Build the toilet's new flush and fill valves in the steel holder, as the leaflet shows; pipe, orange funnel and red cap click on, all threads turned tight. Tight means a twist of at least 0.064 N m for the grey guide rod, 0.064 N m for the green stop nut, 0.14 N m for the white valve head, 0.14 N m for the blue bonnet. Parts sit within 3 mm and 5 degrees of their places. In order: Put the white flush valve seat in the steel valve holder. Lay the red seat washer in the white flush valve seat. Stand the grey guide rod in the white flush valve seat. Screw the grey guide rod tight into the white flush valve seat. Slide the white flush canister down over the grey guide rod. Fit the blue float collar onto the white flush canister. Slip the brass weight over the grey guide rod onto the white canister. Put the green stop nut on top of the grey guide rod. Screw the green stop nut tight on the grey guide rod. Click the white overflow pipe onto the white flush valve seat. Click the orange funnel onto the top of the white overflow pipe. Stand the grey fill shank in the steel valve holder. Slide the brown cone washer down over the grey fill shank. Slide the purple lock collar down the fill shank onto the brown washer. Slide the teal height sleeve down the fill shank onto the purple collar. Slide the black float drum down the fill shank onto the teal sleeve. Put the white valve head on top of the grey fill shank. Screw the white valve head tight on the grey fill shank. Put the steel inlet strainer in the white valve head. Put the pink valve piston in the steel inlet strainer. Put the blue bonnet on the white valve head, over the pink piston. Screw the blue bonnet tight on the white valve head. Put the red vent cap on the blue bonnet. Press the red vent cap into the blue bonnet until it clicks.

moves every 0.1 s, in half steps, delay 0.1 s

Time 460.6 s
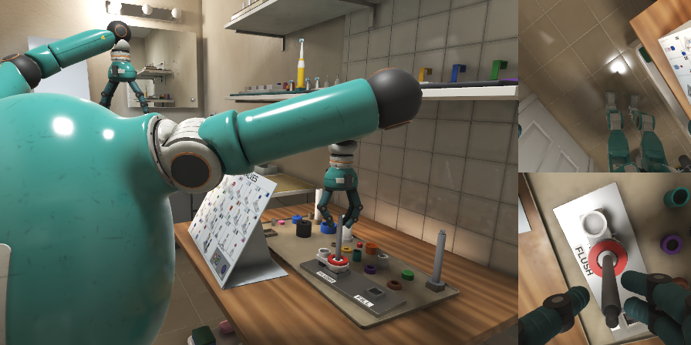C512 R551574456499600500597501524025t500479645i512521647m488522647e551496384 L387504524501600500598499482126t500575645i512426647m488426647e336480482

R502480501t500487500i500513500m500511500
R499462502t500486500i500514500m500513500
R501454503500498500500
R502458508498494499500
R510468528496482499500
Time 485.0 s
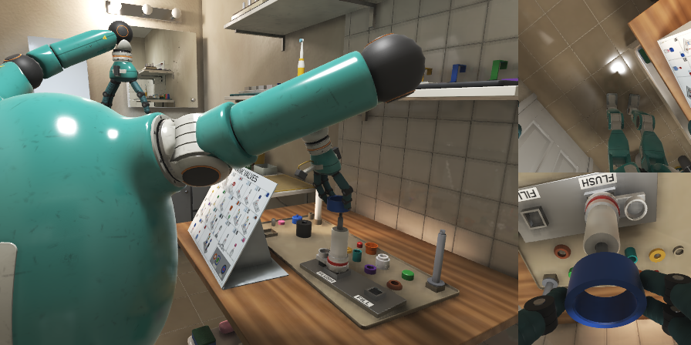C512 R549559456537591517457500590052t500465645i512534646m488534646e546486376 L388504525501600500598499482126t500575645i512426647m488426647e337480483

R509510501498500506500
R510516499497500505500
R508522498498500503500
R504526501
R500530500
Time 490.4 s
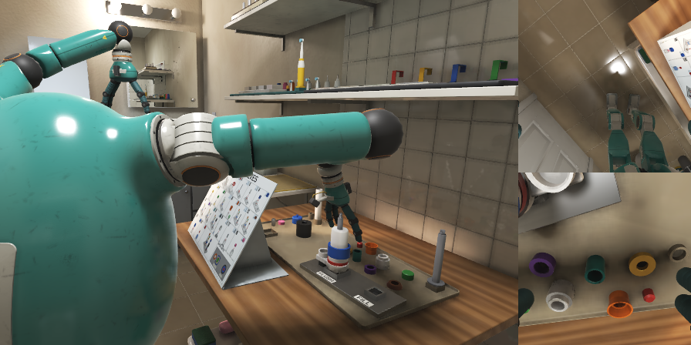C512 R563590485526596506477500597106t500438646i512561647m488562647e553516411 L388504525501600500598499482126t500575645i512426647m488426647e337480483

R508530542499552523500t500505500i500488500m500488500
R514538536502552523500t500506500i500488500m500488500
R520546531504550522500t500507499i500488495m500489497
R526550522505540518500t500508500i500488491m500488492
R529548515504528512500t500508500i500487485m500487486
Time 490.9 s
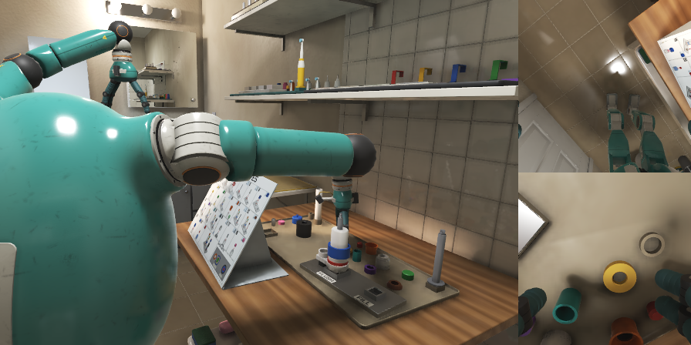C512 R566601495504600499525500597078t500448646i512542644m488544645e547528425 L388504525501600500598499482126t500575645i512426647m488426647e337480483

R518530505t500508497i500490488m500488487
R506510502502504501500t500509493i500497493m500497493
Rt500509490i500498498m500498497
Rt500512487m500499499
Rt500508496i500497499
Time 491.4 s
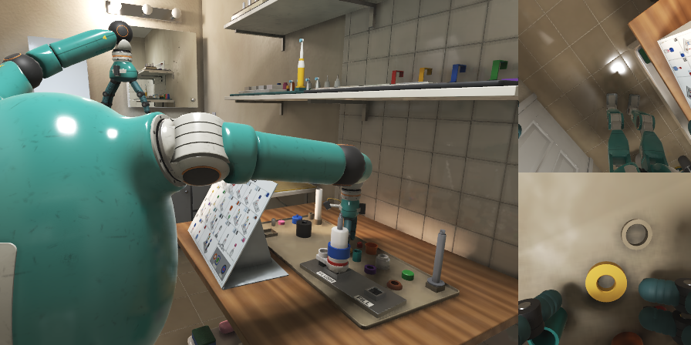C512 R569606497499600500534500594052t500462637i512531631m488531631e545531427 L388504525501600501598499482126t500575645i512426647m488426647e337480483

Rt500502503i500495498m500496498
Rt500496503i500501500m500499500
Rt500501495i500502501
R500504500t500502496i500500501m500499500
R498510503t500501496i500501500m500501500
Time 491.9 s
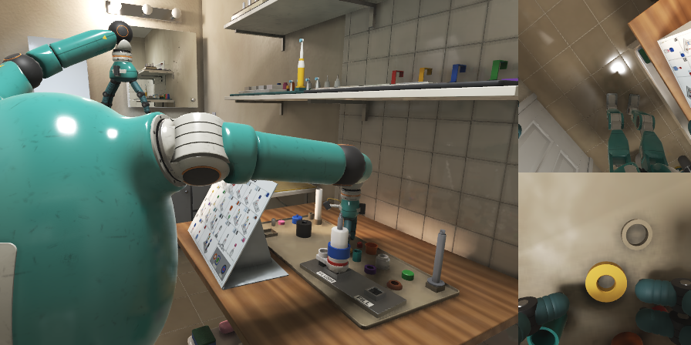C512 R569606497500600500534500594046t500467633i512530631m488529631e545531427 L388504525501600500598499482126t500575645i512426647m488426647e337480483

R496520502t500501498i500498499m500499499
R497528501t500501498i500501500m500501500
R500528500
R500524500
R499516502
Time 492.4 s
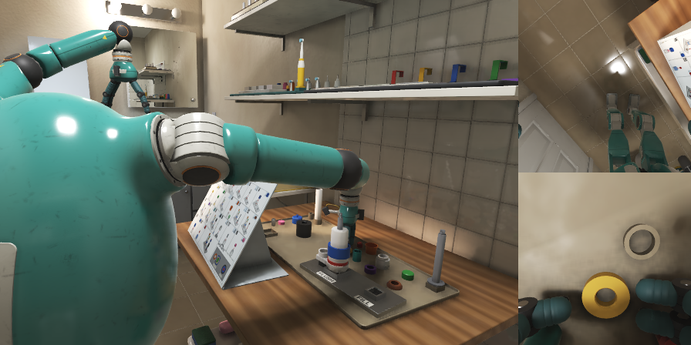C512 R568612497500600500534500594044t500469630i512529630m488529630e544535429 L388504525501600500598499482126t500575645i512426647m488426647e337480483

hold
hold
Rt500502499i500499500m500499500
Rt500506499i500495500m500495500
Rt500506500
Ri500495500m500495500
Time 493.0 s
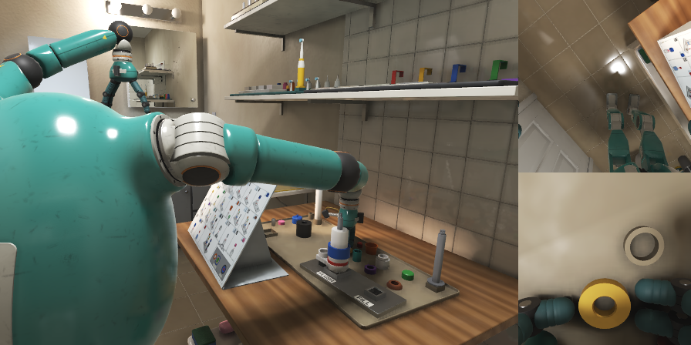C512 R568614497500600500534500594035t500474629i512526630m488526630e543535429 L388504525501600500598499482126t500575645i512426647m488426647e337480483

Rt500503500i500495500m500495500
Ri500495500m500495500
Rt500497500i500495500m500495500
Ri500498500m500501500
Rt500501499i500500499m500500499
Rt500505499i500499499m500498499
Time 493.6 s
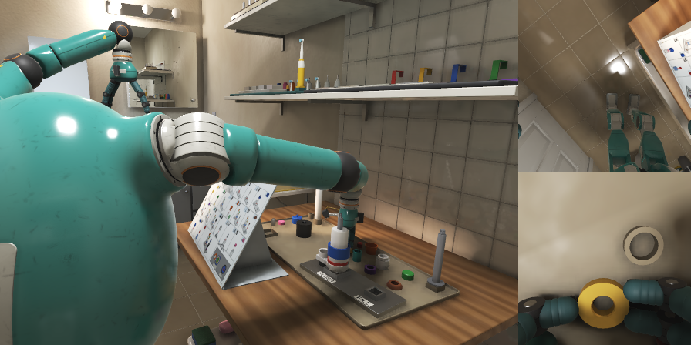C512 R568614497500600500534500594030t500474629i512521630m488521630e543535429 L388504525501600500598499482126t500575645i512426647m488426647e337480483

Rt500506498i500497499m500496499
R500498500t500503500i500498500m500497500
R500494500t500502499i500497499
R498480496500498500500t500503499m500497499
R494460491501496498500t500504499i500496499m500496499
R488442482501494498500
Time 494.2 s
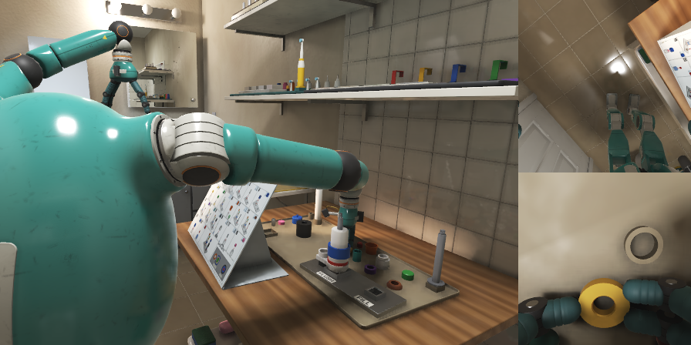C512 R568609497500600500532500595028t500475629i512520630m488520631e545532427 L388504525501600500598499482126t500575645i512426647m488426647e337480483

R483428472500492500500e527448456
R480418465499488502500t500505498m500496498e525442452
R478414461499484502500i500496498e522444450
R476418457497484501500e517446449
R477418456499482502500
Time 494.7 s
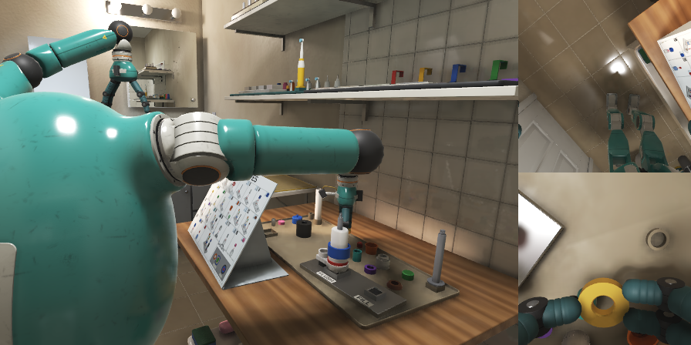C512 R562588487501600500521500598028t500475630i512520631m488520631e552518413 L388504525501600500598499482126t500575645i512426647m488426647e337479483

R478418454499480502500
R477420448500478500500
R475426444500478500500
R475432437499476502500
R476446436499474502500
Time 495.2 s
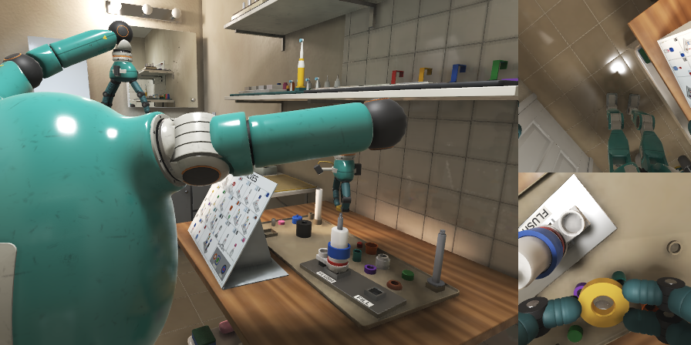C512 R556566472501600501499499600028t500475630i512520631m488520631e553503396 L388504525501600500598499482126t500575645i512426647m488426647e337479483

R477466434499476502500
R481494439497480501500
R487518448497484501500
R493522467499490502500
R499510487
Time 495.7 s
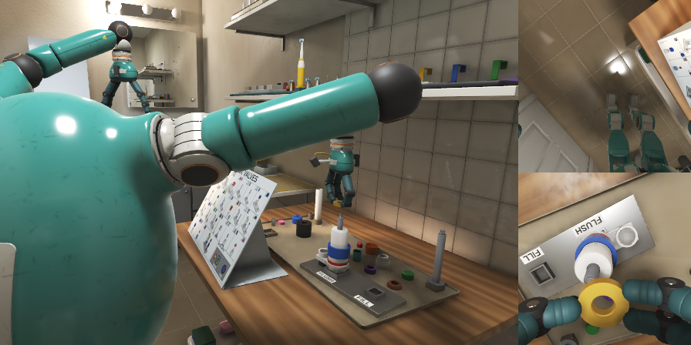C512 R551565457501600500482500598028t500475630i512520631m488520631e550492383 L388504525501600500598499482126t500575645i512426647m488426647e337480483

hold
R500500500
hold
R500502500
R503508499498500499500
R504514501
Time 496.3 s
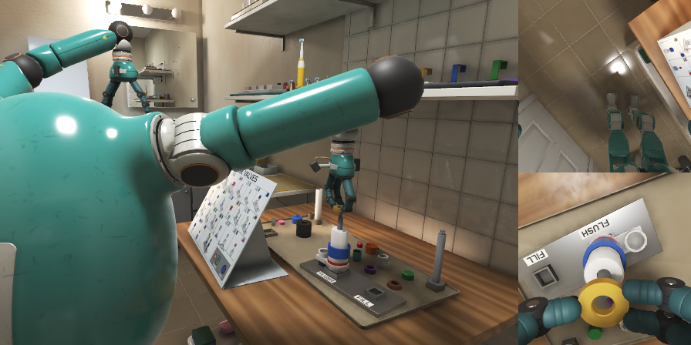C512 R551567456501600499482501598028t500475630i512520631m488520631e550492383 L388504525501600500598499482126t500575645i512426647m488426647e337479483

R502518501
R500520500501498498500
R500522500
R500528500
R500540500
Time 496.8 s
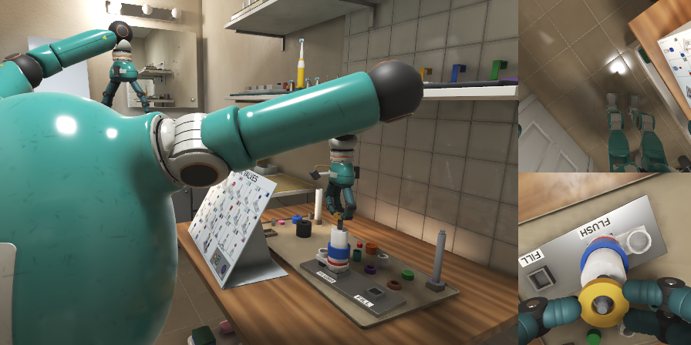C512 R552574456501600500481501598028t500475630i512520631m488520631e551494384 L388504525501600500598499482126t500575645i512426647m488426647e337479483

R500540500
R500524500
R502510501
hold
R500500500
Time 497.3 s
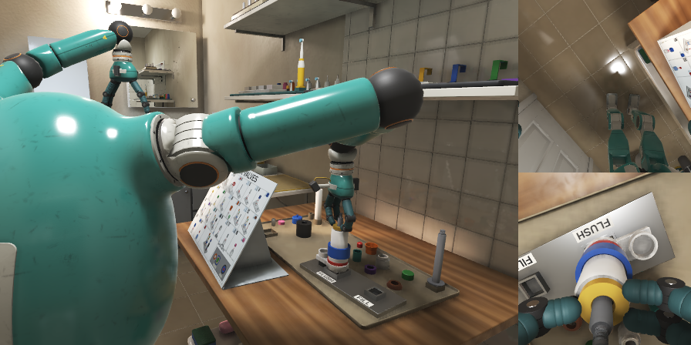C512 R552579457501600500481501598028t500475630i512520631m488520631e552496385 L388504525501600500598499482126t500575645i512426647m488426647e337479483

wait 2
Rt500502499i500498499m500498499
R500498500t500499500i500501500m500501500
R500496500t500498500i500502500m500502500
Rt500497500i500503500m500503500
R500494500t500495500i500507500m500507500
R500490500t500491503i500512502m500512502
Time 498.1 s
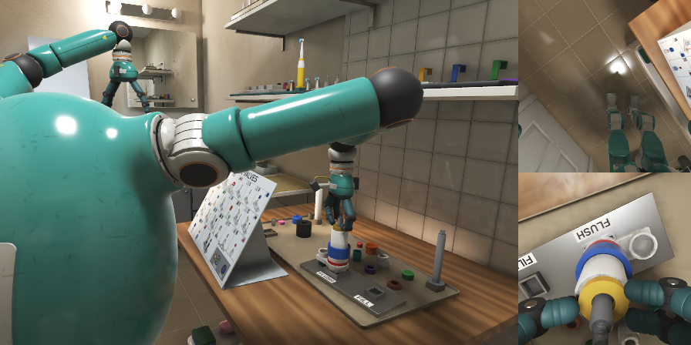C512 R552578457501600500481500598033t500473630i512522631m488523631e552496385 L388504525501600500598499482126t500575645i512426647m488426647e337479483

R506482502t500493502m500510502
R515474503
R531474501
R545480501
R555490501
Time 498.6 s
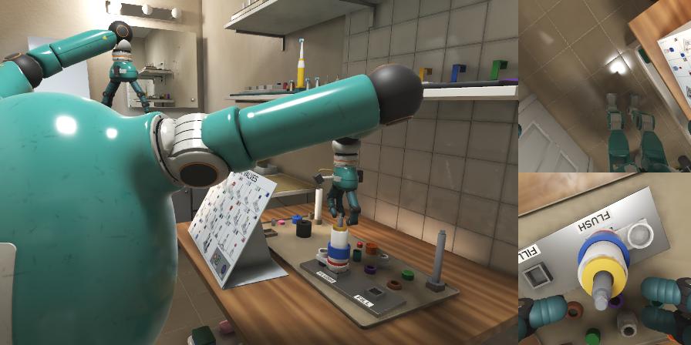C512 R558572457501600500481500598051t500465632i512533633m488533633e551495384 L388504525501600500598499482126t500575645i512426647m488426647e337479483

R555502496
R541506493
R518504498
hold
R500500500
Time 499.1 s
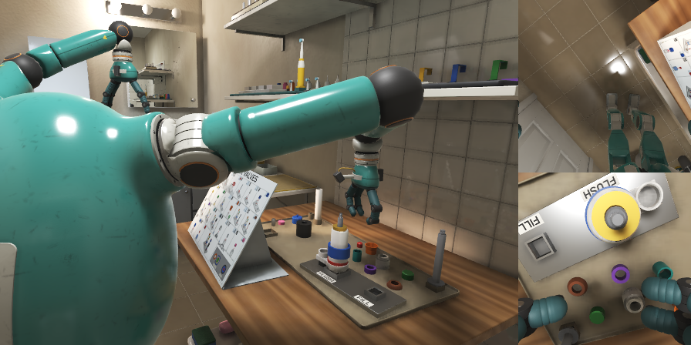C512 R567572457501600500481500598051t500465632i512533633m488533633e552496385 L388504525501600500598499482126t500575645i512426647m488426647e337479483

hold
Rt500498502i500502502m500502502
Rt500490509i500512509m500512509
Rt500474514i500526514m500526514
Rt500466511i500534511m500534511
Rt500473505i500523506m500523506
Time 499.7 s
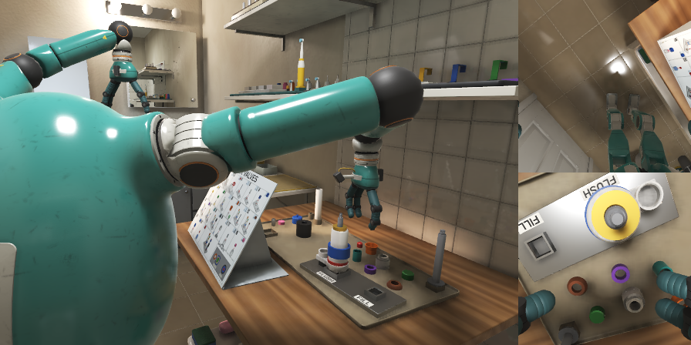C512 R567572457501600500481500598113t500435646i512565647m488565647e551496385 L388504525501600500598499482126t500575645i512426647m488426647e337479483

Rt500484500i500513501m500514501
Ri500506499m500506499
hold
Rt500501499i500501499m500500499
R513510499t500510500i500491500m500491500
R532524500t500512500i500488500m500488500
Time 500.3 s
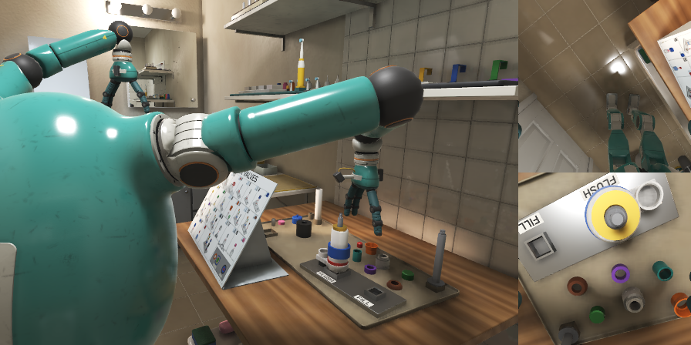C512 R569574456501600500481500598120t500431646i512568647m488568647e552496385 L388504525501600500598499482126t500575645i512426647m488426647e337479483

R552538499t500511500i500488500m500489500
R566546499499500502500t500508500i500489500m500489500
R572552497t500506500i500489500m500489500
R570554499t500505500i500488500m500489500
R570556499t500506500i500489500m500489500
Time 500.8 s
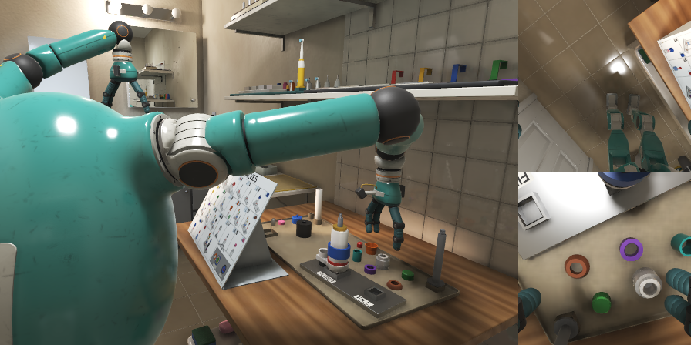C512 R585586456500600499482501598092t500442646i512552647m488552647e554506391 L388504525501600500598499482126t500575645i512426647m488426647e337479483

R569560498502500501500t500507500i500489500m500489500e505546539
R559560499t500508500i500488500m500489500
R546554500t500509500i500488500m500489500
R530538498t500509500i500488500m500488500
Rt500509500i500494500m500489500
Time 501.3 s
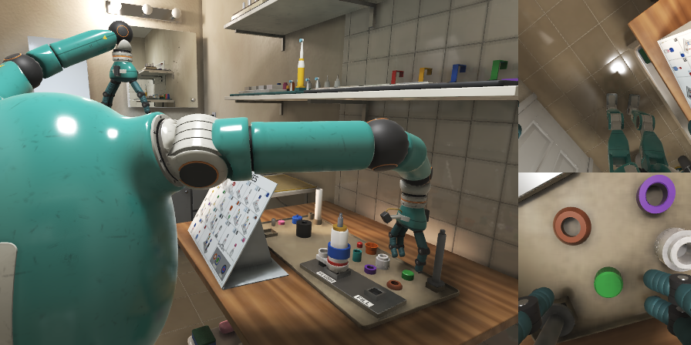C512 R599601456499600500481500598064t500454646i512534647m488536647e554518401 L388504525501600500598499482126t500575645i512426647m488426647e337480483

Rt500508500i500495500m500495500
Rt500511500i500496500m500496500
Rt500512500
R500502500t500502499i500496499m500495499
Rt500505499i500494499m500494499
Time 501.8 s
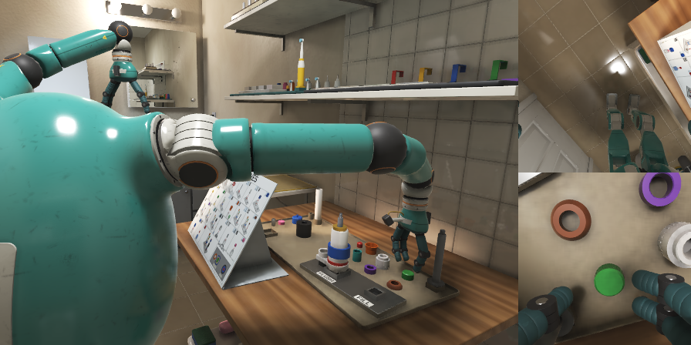C512 R599601456500600500482500598043t500468646i512528647m488528647e554518401 L388504525501600500598499482126t500575645i512426647m488426647e337480483

R502506501i500499500m500500499
R505514503i500501500m500502500
R506524506
R505534503
R502534501
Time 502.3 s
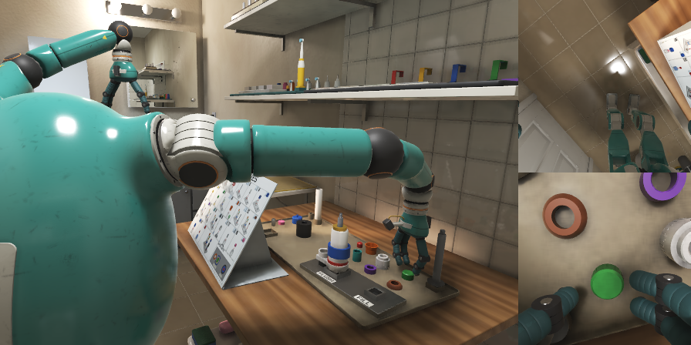C512 R600607457500600500482500598040t500471645i512527646m488528646e554522403 L388504525501600500598499482126t500575645i512426647m488426647e337480483

R500526500
R500516500
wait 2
Rt500501500i500499500m500499500
Rt500504500i500496500m500496500
Rt500504500
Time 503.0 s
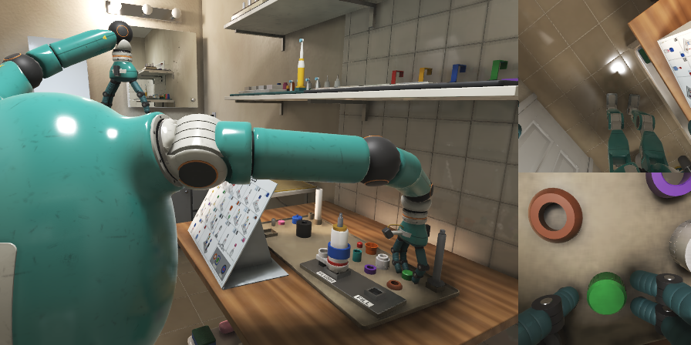C512 R600610457500600500482500598039t500472645i512527646m488527646e554525404 L388504525501600500598499482126t500575645i512426647m488426647e337480483

Rt500504500i500496500m500496500
Rt500504500i500496500m500496500
Rt500504500i500496500m500496500
Rt500504500i500496500m500496500
Rt500504500i500496500m500496500
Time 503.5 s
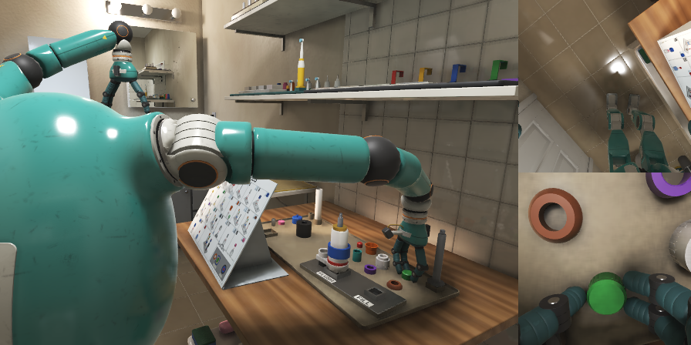C512 R600610457500600500482500598026t500478645i512521646m488521646e554525404 L388504525501600500598499482126t500575645i512426647m488426647e337480483

Rt500499500i500499500m500496500
Rt500501500m500499500
Rt500506498i500496499m500497499
Rt500510497i500494498m500496498
Rt500507498i500496499m500497499
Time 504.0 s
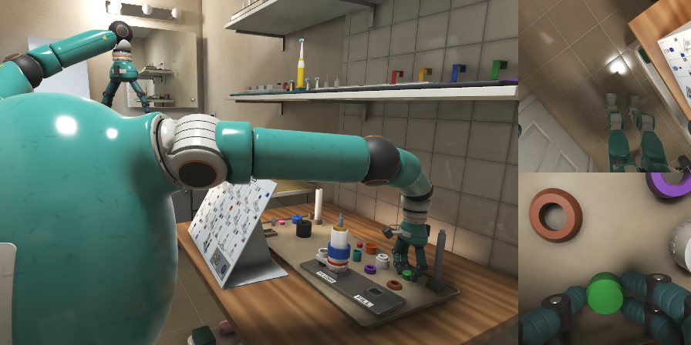C512 R600610457500600500482500598023t500480645i512520646m488519646e554525404 L388504525501600500598499482126t500575645i512426647m488426647e337480483

R500498500t500506498i500495498m500496498
R500494500t500506498m500495498
R494480498500492500500t500507498i500494498m500494498
R484466494500480500500
R472450491500462500500
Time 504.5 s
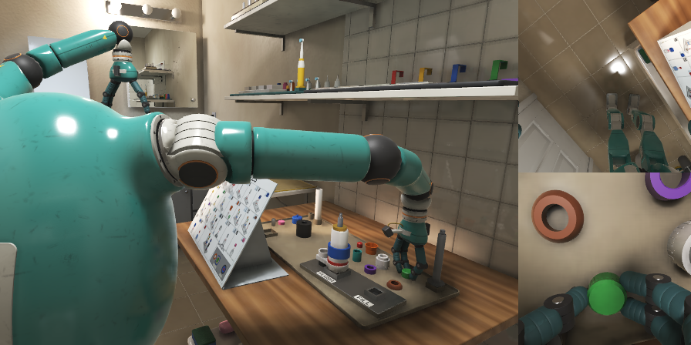C512 R599607457500600500477500597022t500480645i512520646m488519646e554521401 L388504525501600500598499482126t500575645i512426647m488426647e337480483

R460438488500446500500t500508498i500493499
R457434485499436502500i500493498
R456434487499432502500t500509497m500493498
R458434491499432502500t500510496i500492497m500492498
R461434490499434502500
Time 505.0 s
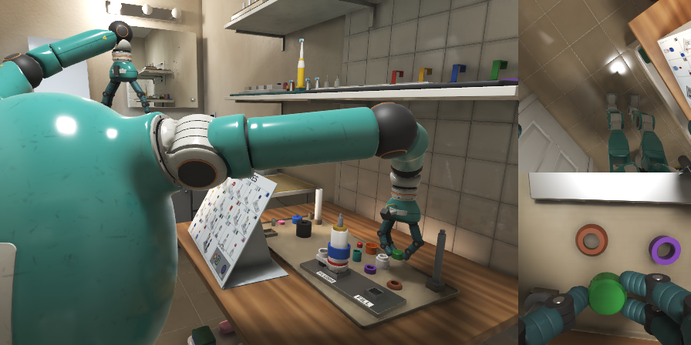C512 R587588453501600500425500566022t500480645i512519646m488519646e554505390 L388504525501600500598499482126t500575645i512426647m488426647e337480483

R461438490499434502500
R460440492499432502500
R457442495499432502500
R459446497499432502500
R460448499499432502500
